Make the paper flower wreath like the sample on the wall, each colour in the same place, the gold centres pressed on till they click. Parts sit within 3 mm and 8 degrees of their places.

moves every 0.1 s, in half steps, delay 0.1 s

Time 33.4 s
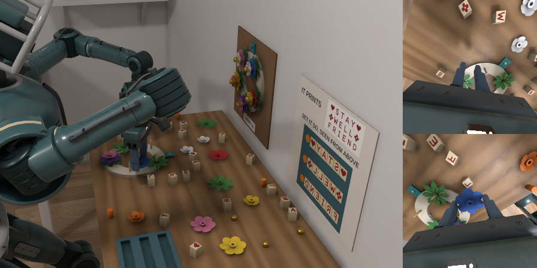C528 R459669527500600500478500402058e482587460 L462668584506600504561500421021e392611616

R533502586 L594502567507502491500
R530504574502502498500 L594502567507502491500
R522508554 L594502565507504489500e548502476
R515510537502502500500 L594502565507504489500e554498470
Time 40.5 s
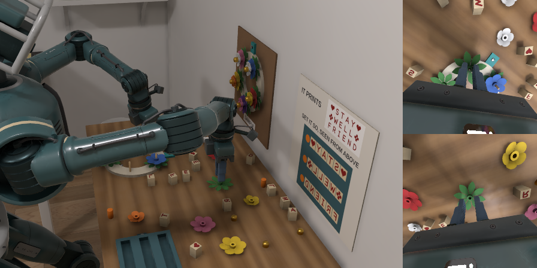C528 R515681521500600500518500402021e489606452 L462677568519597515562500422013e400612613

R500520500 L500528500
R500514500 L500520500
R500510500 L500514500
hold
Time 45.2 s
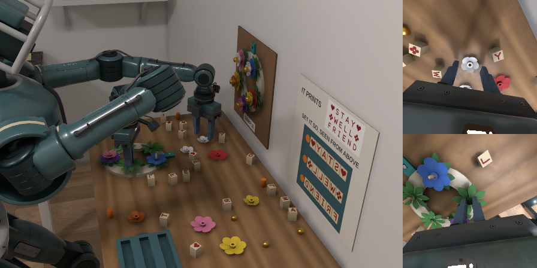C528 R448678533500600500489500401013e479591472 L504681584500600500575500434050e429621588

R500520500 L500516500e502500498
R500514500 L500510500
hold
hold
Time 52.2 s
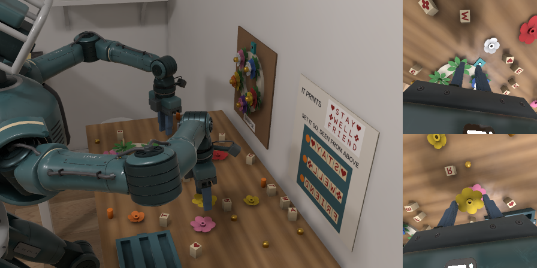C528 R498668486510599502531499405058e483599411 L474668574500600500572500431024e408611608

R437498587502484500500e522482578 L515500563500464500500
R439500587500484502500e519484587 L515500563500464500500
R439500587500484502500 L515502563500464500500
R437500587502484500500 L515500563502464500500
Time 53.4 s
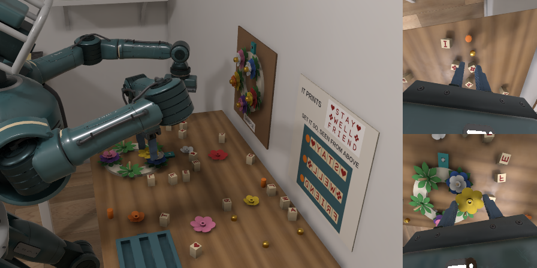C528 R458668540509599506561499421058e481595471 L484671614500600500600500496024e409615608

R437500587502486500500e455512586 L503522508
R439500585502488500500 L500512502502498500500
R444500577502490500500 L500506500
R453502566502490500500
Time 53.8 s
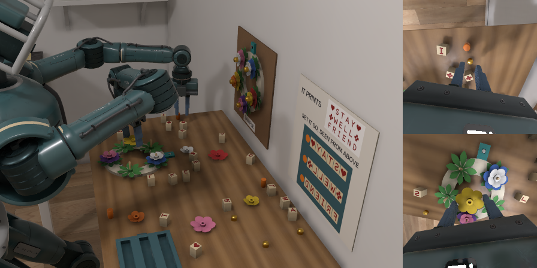C528 R443668560508599507569499428058e470598489 L484675615500600500600500501024e410616607

R466506549
R477510534502496500500
R489510517
R496510504
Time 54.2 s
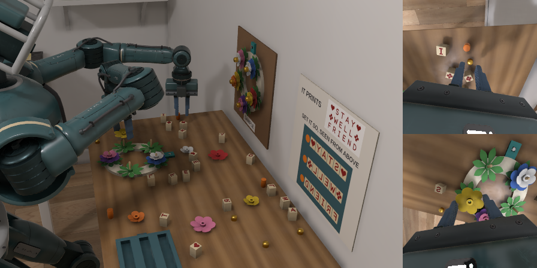C528 R438670568507599508572500430058e465601496 L484675615500600500600500501024e410616607

R500506500
hold
hold
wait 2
R500504500 L500504500
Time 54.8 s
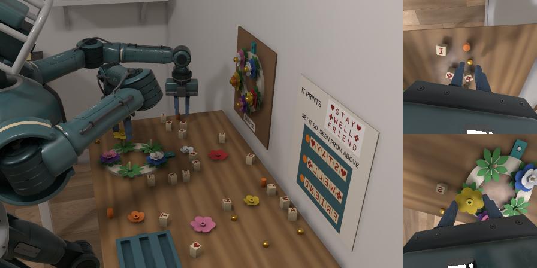C528 R438671568507599508572500430058e465601496 L484675615500600500600500501024e410616607

R500508498 L500508498
R500510498 L500514498
R500510500 L500520500
R500512500 L500524500
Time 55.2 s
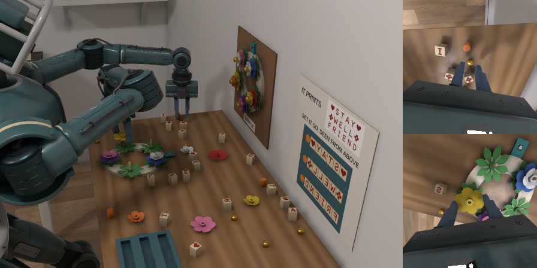C528 R438673568507599508572500430058e465602496 L484677615500600500600500501024e410618607

R500514500 L500524500
R500522500 L500522500
R500530500 L500520500
R500528500 L500518500
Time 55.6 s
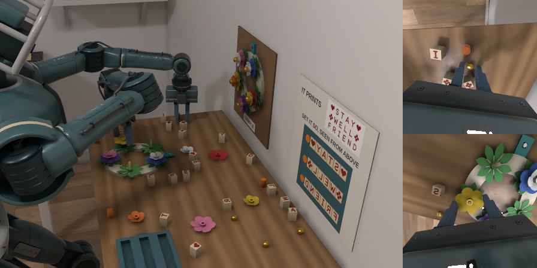C528 R438678568507599508572500430058e465604497 L484683615500600500600500501024e410620607

R500518500 L500512500e502496500
R500508500 Le504494498
hold
R500502500
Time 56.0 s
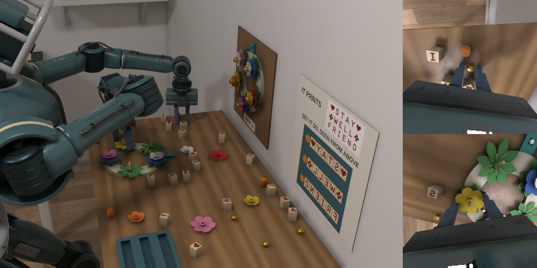C528 R438680568507599508572500430058e465605497 L484684615500600500600500501024e410620607

R500502500498500500510 L500500498500500500484
R500502500498500500508
L500500500
hold
R500498500 L500498500
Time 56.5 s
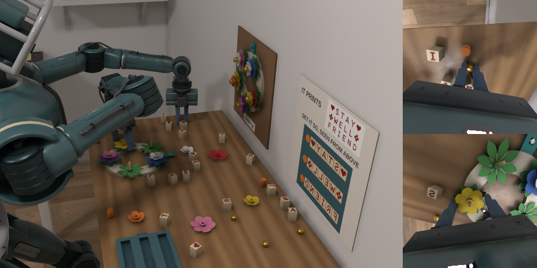C528 R438680568507599507572500430066e465606498 L484684615500600500600500501015e410620607

R500488500 L500490500
R502476498 L500476500500500500504
R505456494500502500500 L500460498500504500500
R511446483500506500500 L498448496500508500500
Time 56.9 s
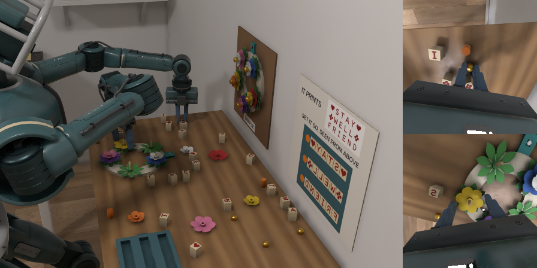C528 R438675567507599507571500430066e465603496 L484679615500600500600500499015e410618607

R529454458500512502500 L489448487500510500500
R549474430500516502500e549468434 L480454476500512500500
R557490415498520502500e554472421 L469466460500514500500
R559498411498522504500e552482418 L458478447498518500500
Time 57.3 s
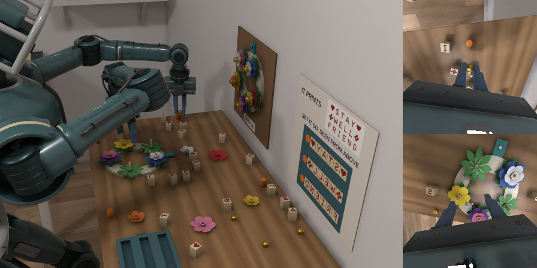C528 R446668556507599507565501424066e474596484 L481670611500600501600500492015e405613610

R559502413498522504500 L446490430498524502500
R561500413498524502500 L435496417498530502500
R559500413498524502500 L431500411500532500500e455492520
R559500413496526504500 L428502409498534500500e463492515
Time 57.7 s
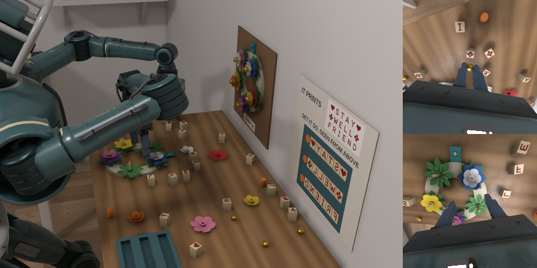C528 R460668535506600505549502413066e483594464 L467668593501600501596499470015e395612615

R559500413496526504500 L428502407498534502500e473494510
R559502413498526502500 L428500409498534502500
R559500413498526502500 L430500409498534502500
R559500413498526502500e504502405 L430500409498534502500
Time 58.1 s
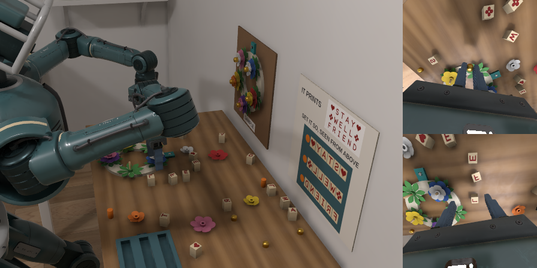C528 R473668516504600503530502405066e487595443 L452668574501600500585500447015e391611617

R559500415498524504500e497502408 L430502409500532502500
R559500413496524504500 L431500411500532500500
R559500413496524502500 L437500419498526500500
R559500415498524502500 L446502432498520502500
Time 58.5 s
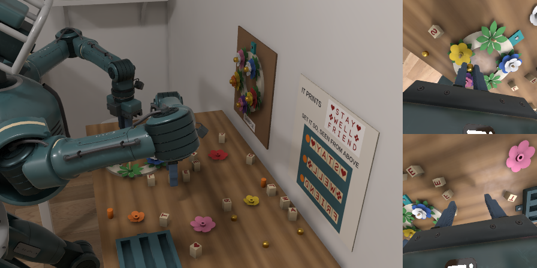C528 R484668500502600501515501401066e486596423 L439668557501600501572500431015e393610616

R559502415498522502500 L460504447498516502500e525490488
R559504415498520502500 L473506462498510500500
R552508424498518502500e479516441 L484508481500504500500
R543516438498516500500e482512455 L493510493
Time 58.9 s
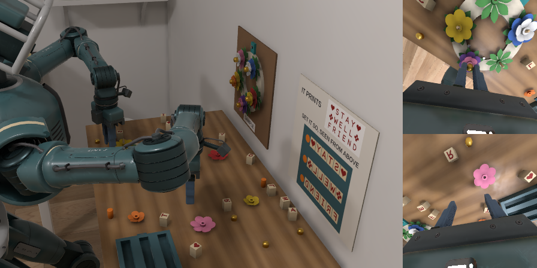C528 R498669480500600501497501400066e481600407 L431669547500600500565500424015e398609614

R529524462498510500500
R514528479500506500500 L502502500
R505522492
R502514498
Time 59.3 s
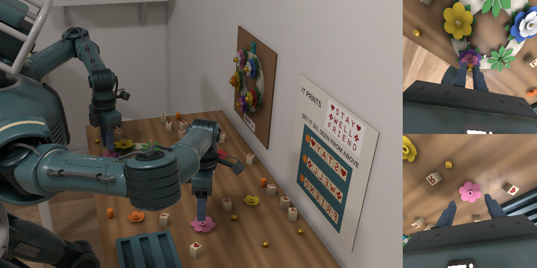C528 R502674474500600501492501400066e480603403 L431670547500600500565500424015e398609614

hold
hold
R500500500
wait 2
L498506500
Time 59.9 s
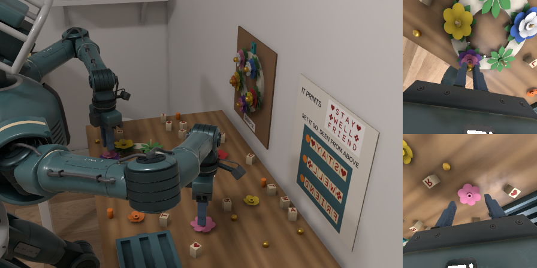C528 R502675474500600500492500400066e480603404 L431670547500600500565500424015e398609614

L498512500
L498514500
L500512500
L500512500
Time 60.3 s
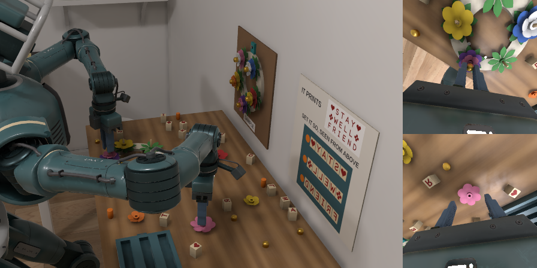C528 R502675474500600500492500400066e480603404 L431673547500600500565500424015e398611614

L500512500
L500512500500502500500
L500512500
L500512500
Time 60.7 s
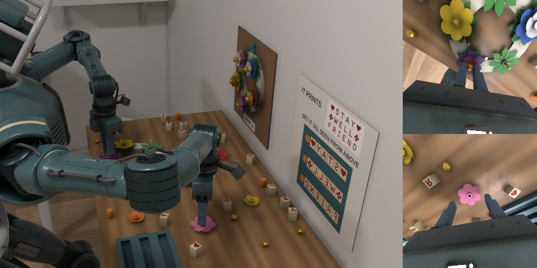C528 R502675474500600500492500400066e480603404 L431675547500600500565500424015e399612614

L500514500
L500514500
hold
L500506500
L500498500
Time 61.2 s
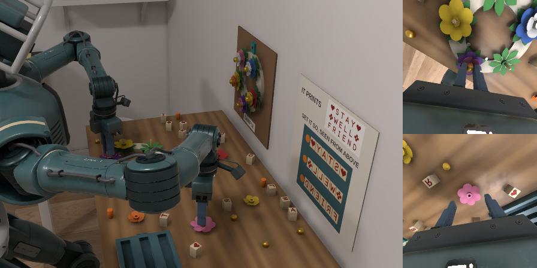C528 R502675474500600500492500400066e480603404 L431675547500600500565500424015e399612614

L500494500
L500492500
hold
hold
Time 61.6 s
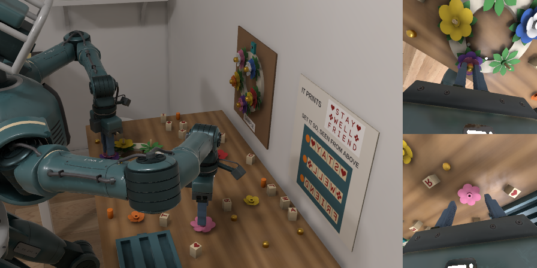C528 R502675474500600500492500400066e480603404 L431674547500600500565500424015e399612614

hold
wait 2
R500514502
R500528502
R500538500
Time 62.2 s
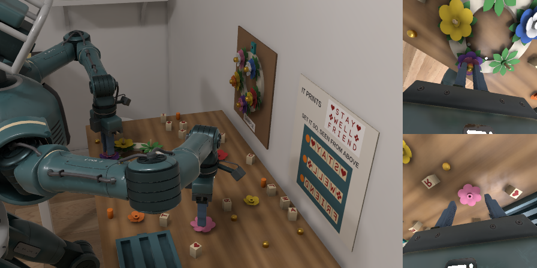C528 R502678474500600500492500400066e481604404 L431674547500600500565500424015e399612614

R500538500
R500530500 L500502500
R500518500 L500506500
R500508500
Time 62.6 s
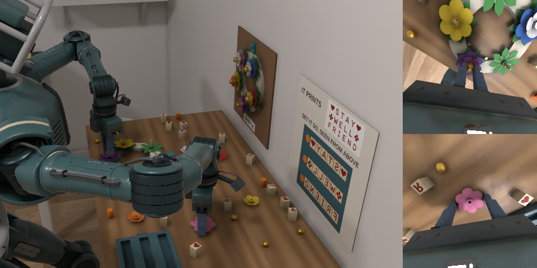C528 R502684474500600500492500400066e482607405 L431675547500600500565500424015e399612614

hold
L500500500
R500500500498500500489 L500500500500500500510
L500500500500500500509
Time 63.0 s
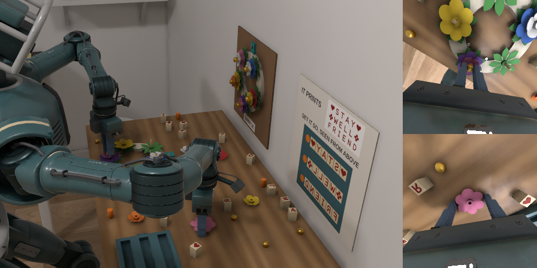C528 R502684474500600500492500400062e482607405 L431675547500600500565500424016e399612614

hold
hold
R498498500 L500498500
R498490500 L500490500
R500476500 L498480504
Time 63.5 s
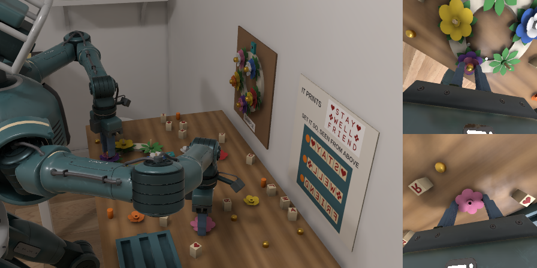C528 R502683474500600499492500400058e482606405 L431674547500600500565500424024e399612614

R500456504502502500500e494478498 L498468522500498500500
R495438512 L496462545500498500526
R481438540500502500500 L492470571500498500500
R471448567498504500500 L489482591500496500500
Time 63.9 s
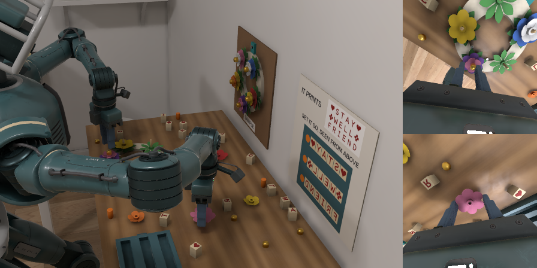C528 R501672478500600501490501400058e481601407 L430667556500600500566500425035e388610618

R463472583498504500500 L490490601
R459490592500504500500 L490492601500496500500
R458500596502504500500e519480591 L490492601
R456500596500506500500 L488492601500496502500
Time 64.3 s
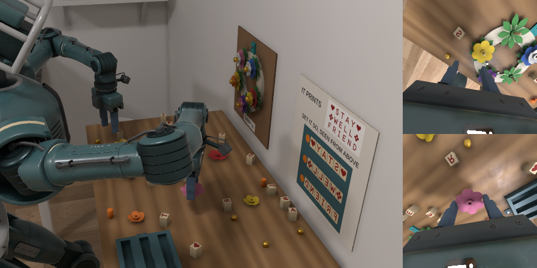C528 R493668495500600500488500401058e486597424 L428665575501600500568499426050e367613622

R456498596500506500500 L488492603
R458500596502504500500 L490494601502496500500
R458502596502504500500 L490492601502496500500
R458500596502504500500e492496597 L490492599502496500500
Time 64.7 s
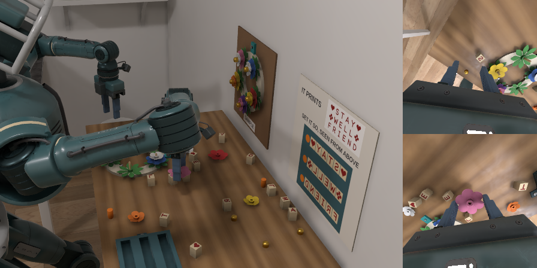C528 R483668518500600500483500401058e488595445 L425664599500600499570500428050e354615621

R458500596500506500500e484494598 L489492593
R458500596 L492494581502498500500
R457500594502504500500 L495496561
R457500594502504500500 L497496538500498500500
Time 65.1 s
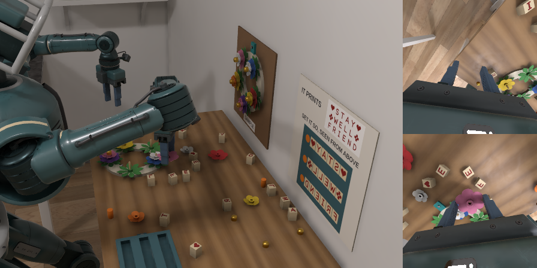C528 R474669536500600499480499402058e483596466 L424662616500600500571500429050e349616620

R458500596502504500500 L497498518
R457500594500504500500 L498500506
R463500585502504500500
R468502571502504500500
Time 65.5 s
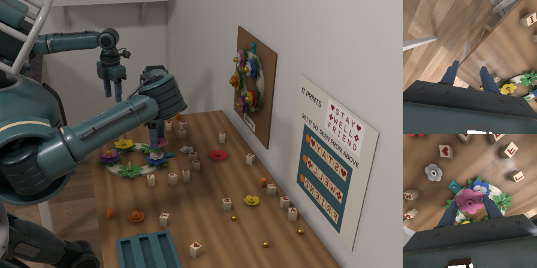C528 R464668558500600499477499403058e475600485 L423662619500600500571500430050e349616620

R476506554
R485508537
R493510519
R498510506
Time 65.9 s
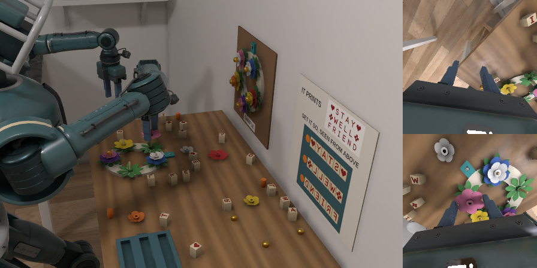C528 R460670567500600500476500403058e469603493 L423662619500600500571500430050e349616620

hold
R500504500
hold
hold
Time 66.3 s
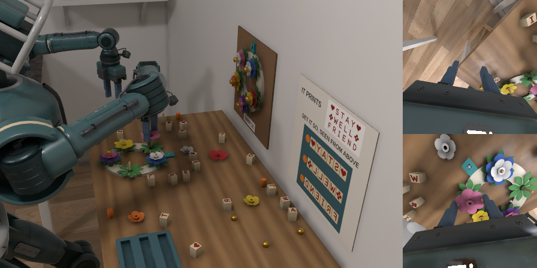C528 R460671567500600500476500403058e469603493 L423662619500600500571500430050e349616620

hold
R500504500
R500508498
R500510498
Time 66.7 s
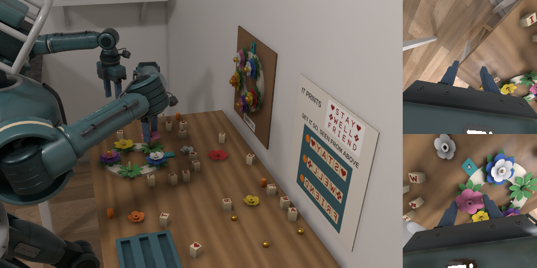C528 R460672567500600500476500403058e469604493 L423662619500600500571500430050e349616620

R500510500
R500512500
R500516500
R500524500
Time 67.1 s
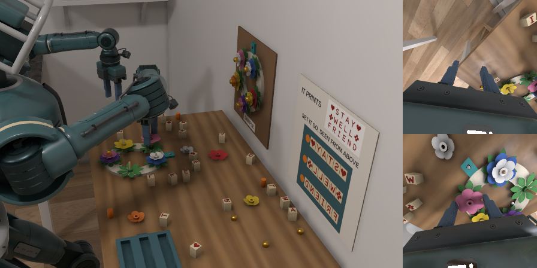C528 R460675567500600500476500403058e469605493 L423662619500600500571500430050e349616620

R500528500
R500526500e498506502
R500520500500500500508
hold
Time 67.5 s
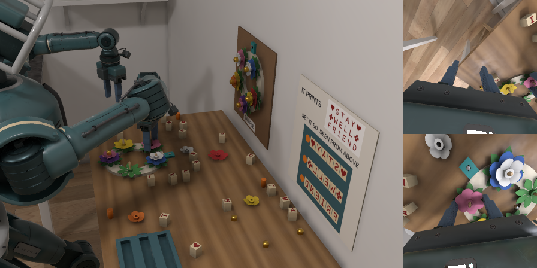C528 R460680567500600500476500403062e469607494 L423662619500600500571500430050e349616620

hold
hold
R500498500
R500490500 L503500490
R500476498 L508500475500502500500
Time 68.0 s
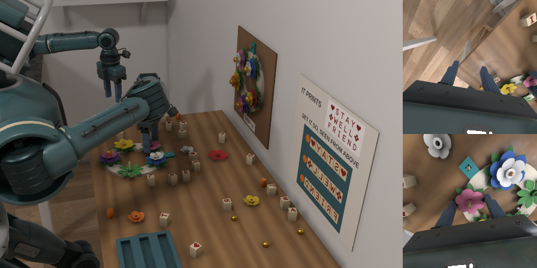C528 R460679567500600500476500403066e469607494 L424662618500600500571500430050e349616620

R505456494 L514502453500504500500e518492503
R513444485500498500460 L519504432500506500500e524490504
R531454457500494500460 L523504410500506500500e537488505
R551476430500492500461 L526504398500508500500e549490506
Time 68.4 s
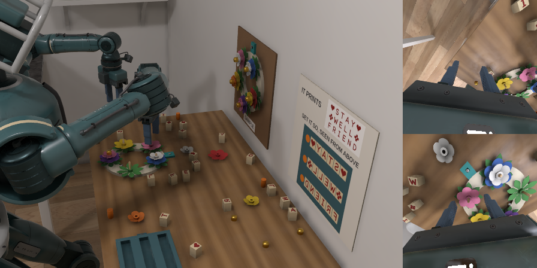C528 R463670562500600500478500402054e472601489 L427663605500600500569500427050e354614621

R561490417500490500500 L529502391500510500500e563486505
R561496415500490500500 L529504391500510500500e574484502
R559500415498490500500 L529506391498510500500e584484497
R561502415498490500500 L529506391498510500500
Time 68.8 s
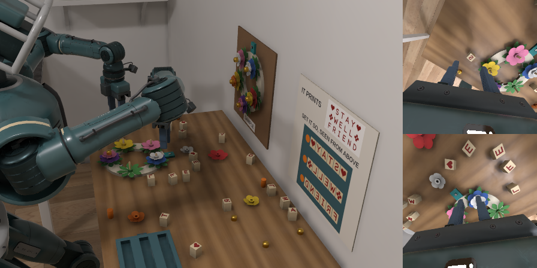C528 R478668542500600500486500401024e482597470 L434664578500600500562500422050e371611621

R561500415498488500500 L529504391498510500500
R561500415500488500500 L527504391500510500500
R559500415500488500500 L527504391500512500500e606484465
R561500415498488502500 L529504391498512500500e605484455
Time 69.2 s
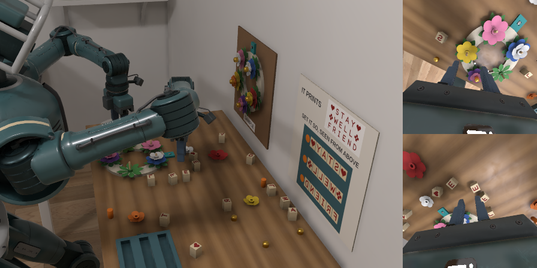C528 R490668526500600501494501400024e488598451 L440665557500600501557501418050e393608616

R561500415498488500500 L530504393498512498500e602488446
R561502415500488500500 L530504393498512498500e599490436
R559500415500488500500 L529504391500510500500
R561500415498488500500 L529504391500510500500
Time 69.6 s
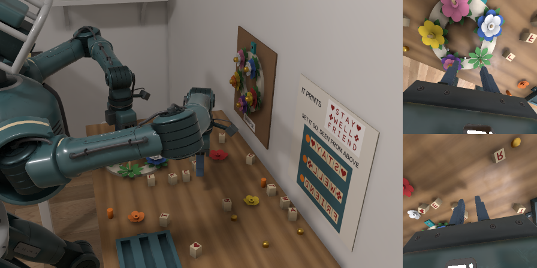C528 R503668507500600501503501400024e489600434 L446665534500600501550501413050e415606602

R561500415498488500500e493506434 L529506391498512500500
R561502415500488500500e489504437 L530506393498512500500
R561500417500488500500 L530504393498510498500
R561500417500488500500 L529504391500510498500
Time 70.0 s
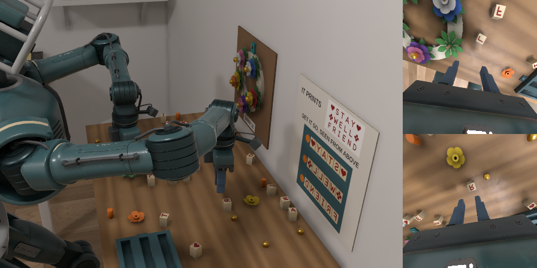C528 R517668489500600500512500401024e487601421 L452667510500600500542500409050e431606582

R561500417500488500500 L529504391500510498500
R561500415500490498500 L528506395498508500500
R561500415498490498500 L525512408498508500500e527504410
R560502417498490500500 L522520424500506498500e518506424
